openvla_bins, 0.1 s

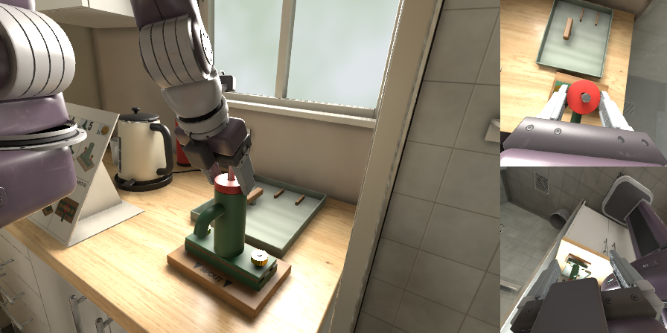R -214 56 -36, 20 73 65, -97 22 5, 94. L -34 23 452, 21 66 72, 87 22 -45, 58. Base. Camera 375, 6 -94 -35

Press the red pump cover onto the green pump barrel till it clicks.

128 128 128 128 128 128 255 128 130 129 128 128 128 131 128 128 128
